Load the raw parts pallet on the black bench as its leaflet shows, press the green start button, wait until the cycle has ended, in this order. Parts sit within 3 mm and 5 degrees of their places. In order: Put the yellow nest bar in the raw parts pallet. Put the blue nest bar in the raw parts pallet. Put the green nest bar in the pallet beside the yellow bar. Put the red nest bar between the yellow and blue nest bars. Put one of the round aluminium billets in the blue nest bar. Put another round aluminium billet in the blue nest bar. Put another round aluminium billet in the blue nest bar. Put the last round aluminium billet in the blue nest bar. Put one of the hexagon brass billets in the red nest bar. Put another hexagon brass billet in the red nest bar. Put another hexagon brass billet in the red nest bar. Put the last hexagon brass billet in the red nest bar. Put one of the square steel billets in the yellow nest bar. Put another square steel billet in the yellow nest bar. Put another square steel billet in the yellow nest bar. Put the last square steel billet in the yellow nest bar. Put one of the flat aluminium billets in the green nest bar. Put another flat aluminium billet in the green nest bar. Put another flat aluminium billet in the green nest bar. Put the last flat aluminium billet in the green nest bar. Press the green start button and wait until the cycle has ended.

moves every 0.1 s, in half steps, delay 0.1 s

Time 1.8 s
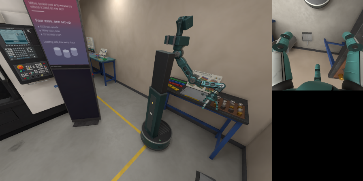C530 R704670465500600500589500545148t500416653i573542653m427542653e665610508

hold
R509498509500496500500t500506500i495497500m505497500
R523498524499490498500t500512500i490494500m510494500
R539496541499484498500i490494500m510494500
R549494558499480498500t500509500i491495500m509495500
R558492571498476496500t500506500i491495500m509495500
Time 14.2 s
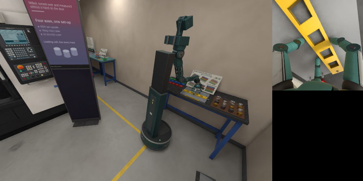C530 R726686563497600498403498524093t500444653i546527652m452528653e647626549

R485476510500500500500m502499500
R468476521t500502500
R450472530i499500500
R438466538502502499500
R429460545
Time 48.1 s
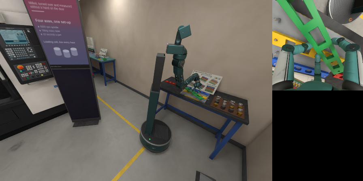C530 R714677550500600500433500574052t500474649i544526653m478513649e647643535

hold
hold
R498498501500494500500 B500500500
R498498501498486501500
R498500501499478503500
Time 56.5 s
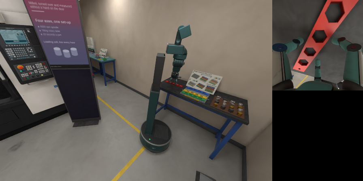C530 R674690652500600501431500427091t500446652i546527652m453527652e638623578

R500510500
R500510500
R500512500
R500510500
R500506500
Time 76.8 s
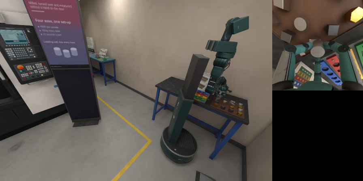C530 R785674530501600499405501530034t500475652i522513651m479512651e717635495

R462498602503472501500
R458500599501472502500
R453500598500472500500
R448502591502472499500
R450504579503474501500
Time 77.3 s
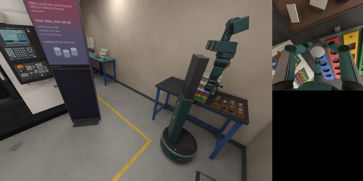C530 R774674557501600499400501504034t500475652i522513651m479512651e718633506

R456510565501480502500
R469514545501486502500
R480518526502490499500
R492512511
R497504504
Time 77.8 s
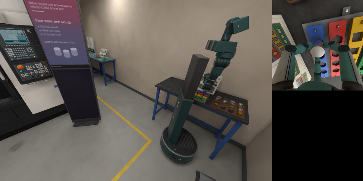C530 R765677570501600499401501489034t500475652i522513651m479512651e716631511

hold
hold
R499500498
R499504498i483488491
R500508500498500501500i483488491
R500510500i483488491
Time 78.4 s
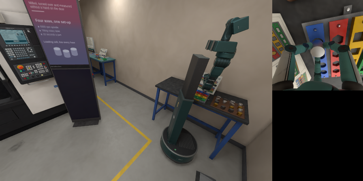C530 R765678570501600500401501489034t500475652i522513651m479512651e716631511

R500510500i483488491
R499512498i483488491
R499512498i483488491
R500510500i483488491
R500510500i483488491
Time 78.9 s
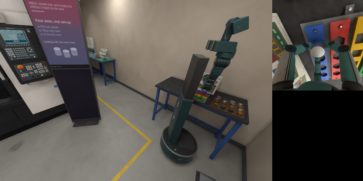C530 R765681570500600499401500489034t500475652i522513651m479512651e716631511

R500510500i483488491
R500510500i483488491
R500508500i483488491
Ri483488491
Ri483488491
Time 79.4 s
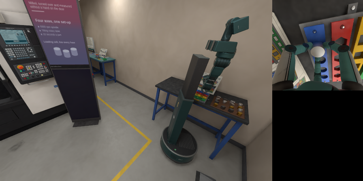C530 R765684570500600499401500489034t500475652i522513651m479512651e716631511

Ri483488491
Ri483488491m516490492
Rt500507497i491494496m508495496
Rt500499500i499500500m501500500
Ri501500500m499500500
Rt500499500i501501500m499501500
Rt500498500i502501500m498501500
Rt500498500i502501500m498501500
Rt500494500i505503500m495503500
hold
Rm496502501
Ri502501501
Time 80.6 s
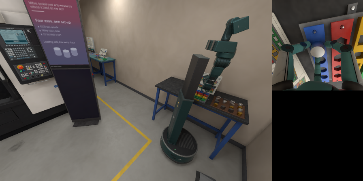C530 R765684570500600499401500489048t500467652i528516652m472516652e716631511

Rm498501501
R500498500
R500482500t500499501
R500456500
R505446493
R512458483500504500500
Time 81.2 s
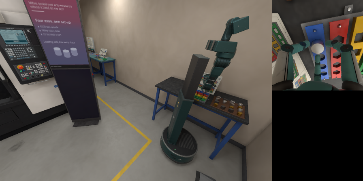C530 R765678570501600499401500489052t500465653i530517653m470517653e716631511

R522478464500508500500
R536490446500510500500
R545496430500512500500
R554500421500512500500
R556504416498514501500
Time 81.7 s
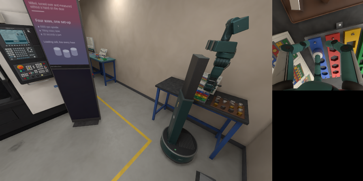C530 R774673557500600500400500497052t500465653i530517653m470517653e717633506

R556506416499514498500
R556508416499516498500
R556508416500516500500
R558506415500514500500
R555508414499514498500
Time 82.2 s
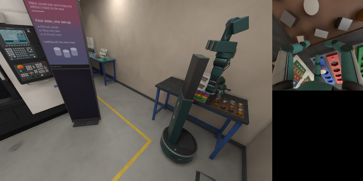C530 R789675534500600500401500511052t500465653i530517653m470517653e720634498

R552508420499514498500
R545508430500512500500
R537508445500510500500
R526510462499506498500
R516508478499504498500
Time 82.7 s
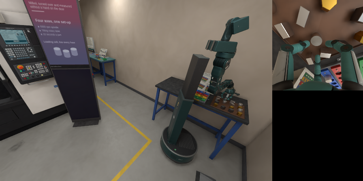C530 R801678515500600500402500522052t500465653i530517653m470517653e725633493

R506504490
hold
hold
hold
R500502500
R500508500
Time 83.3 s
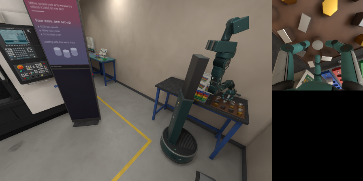C530 R802678514500600500403500523052t500465653i530517653m470517653e725633493

R500512500
R500512500
R500510500
R500512500
R500512500
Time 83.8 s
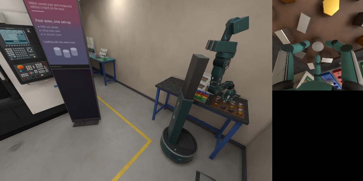C530 R802681514500600500403500523052t500465653i530517653m470517653e724634493

R500512500
R500510500
R498512501
R498512501
R500512500
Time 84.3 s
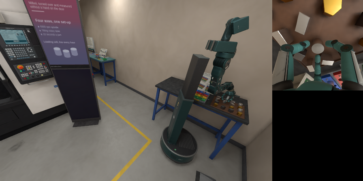C530 R802684514500600500403500523052t500465653i530517653m470517653e724634493

R502510499
R499510498
R499512498
hold
hold
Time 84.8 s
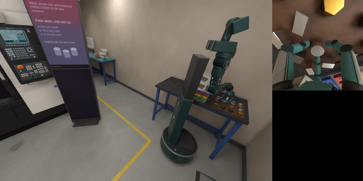C530 R802687514500600500403500523052t500465653i530517653m470517653e724634492

R500500500
hold
Rt500502500i498499500m501499500
Rt500508500i494496500m506496500
Rt500513500i489494500m511494500
Rt500513500i489494500m511494500
Rt500503499i496498499m504498499
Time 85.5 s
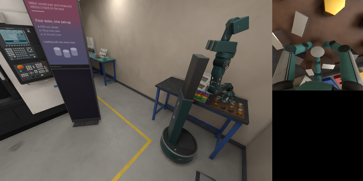C530 R802688514500600500403500523037t500474653i523514653m476514653e724634492

Rt500507496i490494495m510494495
Rt500513493i483490490m518490490
Rt500516493i480489489m520488489
Rt500515493
R500486500
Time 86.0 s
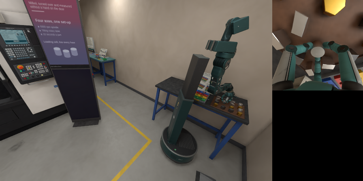C530 R802688514500600500403500523034t500475652i522513652m478513652e724634492

R499466503
R491446509500498500500
R479434517500494500500
R462434531500490500500
R443444547501488502500
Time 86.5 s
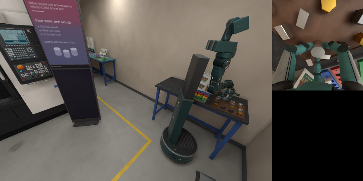C530 R799676516501600500402501520034t500476652i522513652m478513652e723634493

R432460561499484503500
R429476567499482503500
R429488572500482500500
R430492575501484502500
R435494580501482502500
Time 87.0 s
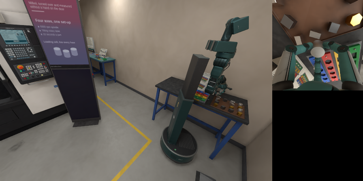C530 R781668533501600499400501505034t500476652i522513652m478513652e716635495

R438494581501482502500
R441494583501482502500
R445492586501482502500
R448494587501482502500
R451494590500482500500
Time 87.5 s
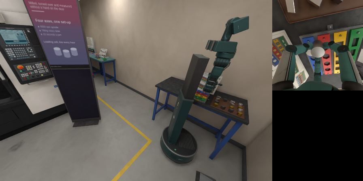C530 R765667555500600499401500489034t500476652i522513652m478513652e714634502

R454502590500482500500
R458512590503482501500
R466526575503486501500
R478540558503490501500
R488544533501494502500
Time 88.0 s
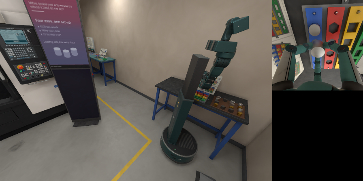C530 R755671578500600499403500474034t500476652i522513652m478513652e714631514

R496538513500496500500
R499524503
hold
hold
hold
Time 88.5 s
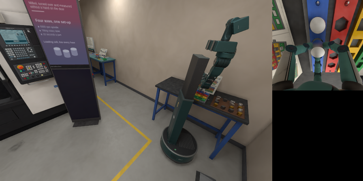C530 R754678581500600499404500472034t500476652i522513652m478513652e713630516

hold
R500502500
R502508499
R501510497
R501510497501500502500
R500510500
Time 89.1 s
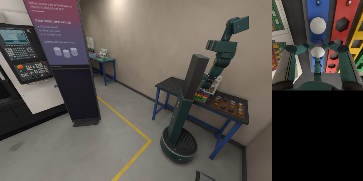C530 R754679581500600500404500472034t500476652i522513652m478513652e713630515

R500512500
R498510501
R499510498
R500512500
R500512500
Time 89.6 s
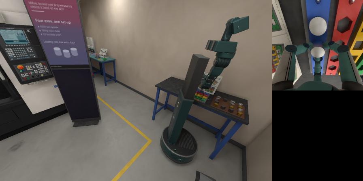C530 R754682581499600500404499472034t500476652i522513652m478513652e713630515

R500508500t500513494m519489489
hold
hold
hold
R500500500t500509497i487493494m513492494
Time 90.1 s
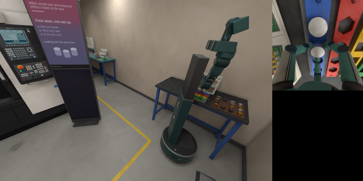C530 R754684581499600500404499472034t500475652i522513652m478513652e713630515

Rt500502499i497498499m503498499
Rt500499500i501500500m499500500
Rt500499500i501501500m499501500
Rt500498500i501501500m499501500
Rt500498500i502501500m498501500
Rt500493500i506504500m495503500
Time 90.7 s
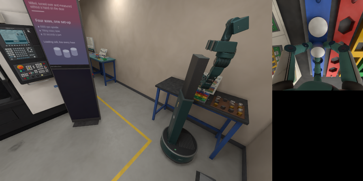C530 R754684581499600500404499472039t500473652i524514653m475514652e713630515

Rm495503500
hold
hold
hold
R500498500
R500490500t500499500
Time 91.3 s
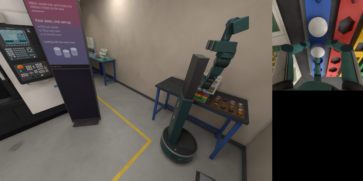C530 R754684581499600500404499472052t500466652i530517653m470517652e713630515

R500464500
R502446495500502500500
R508452485500504500500
R518470469500508500500
R530484449500514500500
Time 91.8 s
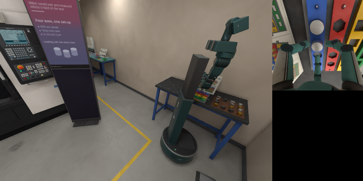C530 R755675579500600500403500474052t500466652i530517653m470517652e713630515

R539492431500520500500
R548498418500524500500
R552502411497524499500
R553504410497524499500
R552504411500524500500
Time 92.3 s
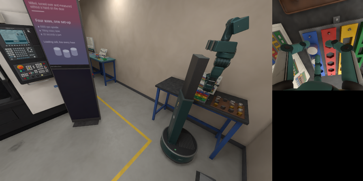C530 R767673559500600500400500493052t500466652i530517653m470517652e714633505

R553504410500526500500
R553504410499526498500
R552504409497526499500
R552504409497524499500
R553504410499524498500
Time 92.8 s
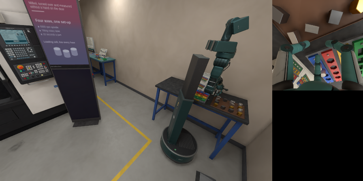C530 R780674535499600500401499516052t500466652i530517653m470517652e715635496

R552504411499526498500
R552504411500526500500
R553502410499524498500
R553504410497524499500
R553504410497526499500
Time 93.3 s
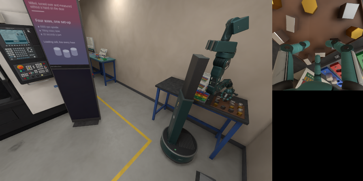C530 R794675511500600501408500538052t500466652i530517653m470517652e719635492

R553504410499526498500
R553502410499524498500
R551504410500524500500
R551504414499524498500
R544506424497522499500
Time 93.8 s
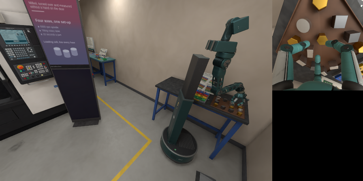C530 R808677487500600501419499558052t500466652i530517653m470517652e729633488

R537506436497518499500
R526508453499514498500
R518506469499508498500
R509504487
hold
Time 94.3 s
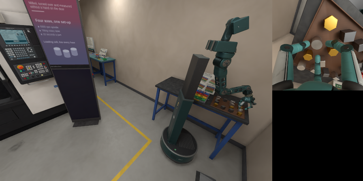C530 R816678473500600500427500568052t500466652i530517653m470517652e737629484

R498500501
hold
R500502500
R500506500
R500510500
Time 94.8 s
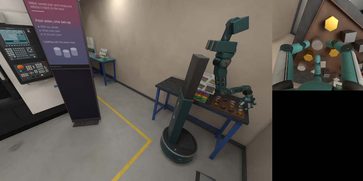C530 R816679473501600500427501568052t500466652i530517653m470517652e737629484

R500512500
R500512500
R500512500
R500512500
R500510500501502502500
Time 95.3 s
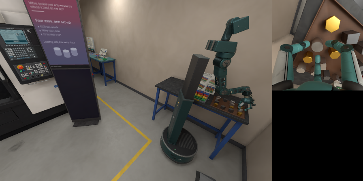C530 R816682473501600500427501568052t500466652i530517653m470517652e737629484

R501510502
R501512502500500500500
R500512500
R500512500
R500512500
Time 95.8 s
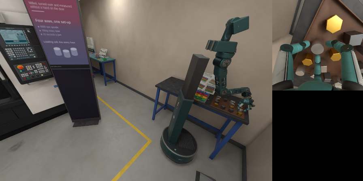C530 R816685473500600500427500569052t500466652i530517653m470517652e737629484

R500512500
R500512500
R500508500
R500504500
hold
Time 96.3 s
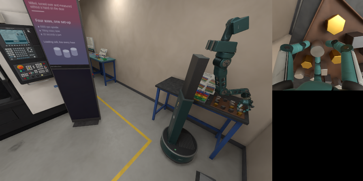C530 R816688473500600500427500569052t500466652i530517653m470517652e737629484

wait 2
Rt500505500i495497500m504497500
Rt500510500i490494500m509495500
Rt500511500i489494500m510494500
Rt500511500i490494500m510494500
Rt500503499i495497498m504497498
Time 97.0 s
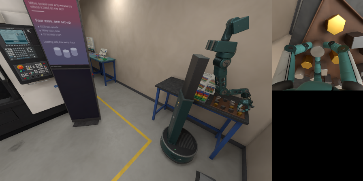C530 R816688473500600500427500569036t500474653i523513653m477513653e737629484

Rt500508496i488493493m512493494
Rt500514492i480489488m519489488
Ri481489489
R501488502m518489490
R499466503i482490491
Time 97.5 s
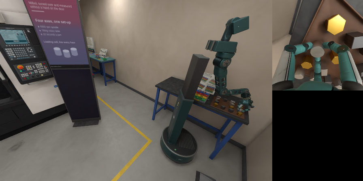C530 R816688473500600500427500569034t500474652i521512652m478513651e737629484

R491446509500498500500
R481432521500492500500
R464434540500486500500
R447444560500480500500
R435462575499476503500
